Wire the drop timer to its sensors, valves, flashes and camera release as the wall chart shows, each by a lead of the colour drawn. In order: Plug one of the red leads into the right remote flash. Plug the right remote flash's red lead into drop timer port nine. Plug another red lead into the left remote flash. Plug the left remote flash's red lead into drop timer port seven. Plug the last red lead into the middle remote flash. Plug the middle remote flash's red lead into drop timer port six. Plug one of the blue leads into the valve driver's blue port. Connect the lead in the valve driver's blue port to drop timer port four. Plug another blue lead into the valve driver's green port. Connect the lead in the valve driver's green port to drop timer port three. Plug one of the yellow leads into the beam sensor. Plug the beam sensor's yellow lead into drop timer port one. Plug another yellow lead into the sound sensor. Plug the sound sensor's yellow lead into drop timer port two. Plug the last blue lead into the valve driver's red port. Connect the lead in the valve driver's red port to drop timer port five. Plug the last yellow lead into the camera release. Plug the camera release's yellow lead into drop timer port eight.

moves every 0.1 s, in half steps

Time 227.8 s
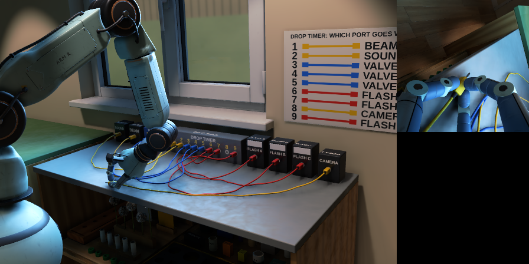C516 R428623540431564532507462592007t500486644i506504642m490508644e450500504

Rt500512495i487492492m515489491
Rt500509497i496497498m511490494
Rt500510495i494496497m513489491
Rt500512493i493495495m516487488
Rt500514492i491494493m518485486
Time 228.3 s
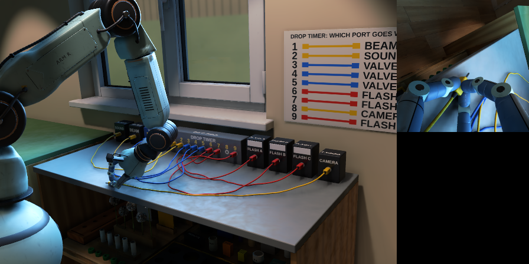C516 R428623540431564532507462592005t500488644i505503641m490508645e450500504

R502492499
R504478500i491494494m517485487
R514462500500506500500t500511494i495497498m514486489
R525448503501516502500t500508496i499499501m511488492
R538448504501526502500i500499500
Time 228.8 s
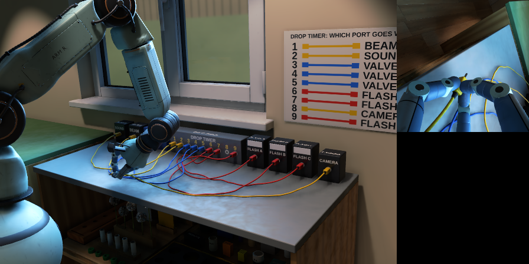C516 R432614540433564538515462591004t500487645i503502641m489508645e448494500

R547454506501532502500m511487492
R553462509502536503500t500509495
R557470511502538503500
R558476513501538502500
R561480513501538502500m510486491
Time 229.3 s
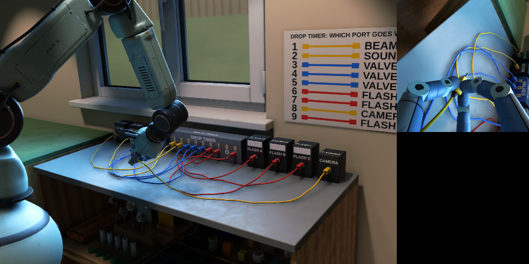C516 R447605544449562559545461580005t500487645i504502641m489508646e448487492

R559484514504538502500
R562488515503538501500
R562492515503540501500
R560494516503540501500t500511495i500500501
R561496518503538501500t499512493i498499499m512485489
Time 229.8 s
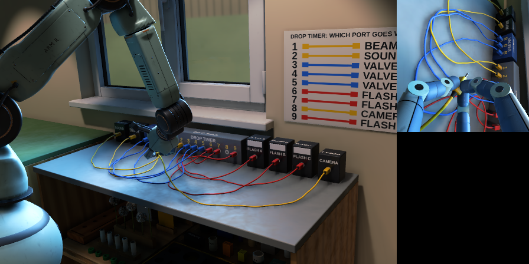C516 R465602548472560575571460558005t500486645i504502641m489507645e449485488

R562498519503538501500t499514493i496498498m514483488
R560502519503538501500t499516491i494496496m516482486
R560504519502540499500t499516491
R558504520502540499500t499516491i495497497
R558506520503538498500t499516491
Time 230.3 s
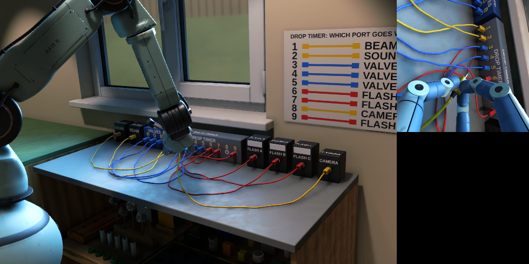C516 R482603553500558581587460529004t500486645i503501641m489507645e450486489

R557510523503538498500
R557512525503538501500
R555514526502540499500
R553516528503540498500t499516491i497498498
R553520530503538498500
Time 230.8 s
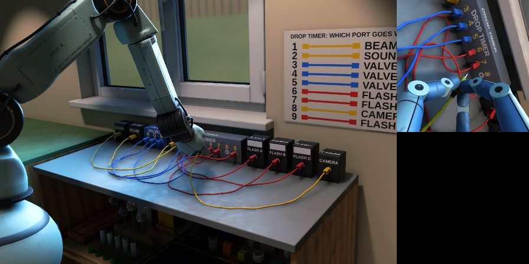C516 R499606560529556578591459496004t500486645i503501641m489507645e450491494

R554522532502538499500
R548524534501536497500t499517490m516481485
R542526535501532497500
R535526532502524499500
R525524527502512499500t499516491i498498499
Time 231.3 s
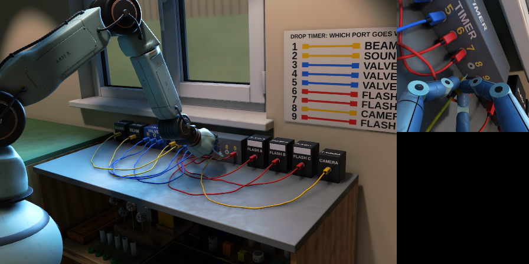C516 R511613568549555568586459471004t500487645i503501641m489506645e450499503

R514516517499504498500
R505508508499502498500t500513494i492496495m518490489
Rt500510496i495498497m514492492
R500500500
Rt500510495m514490491
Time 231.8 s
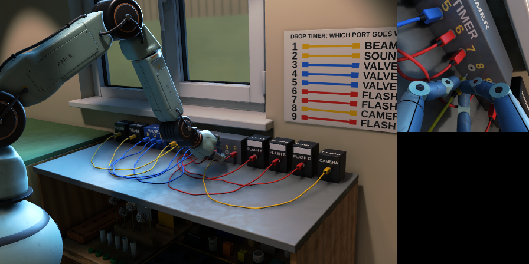C516 R513614569550555567586458470004t500487645i503502641m489508646e451502504

R501500502502502499500t500511495i495497497
R502500506502504499500
R504500509503504498500
R504500509
R502500506502502499500
